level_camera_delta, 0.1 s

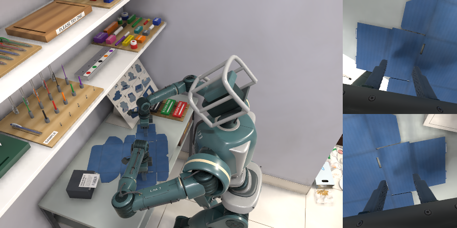R -163 1181 1121, 0 100 -1, -5 1 100, 52. L -150 1180 822, 1 100 -1, -4 1 100, 51. Base. Camera 1984, -1 68 73, 100 1 0

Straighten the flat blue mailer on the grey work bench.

R499521501500500500492 L500522501500500500493 B500500500
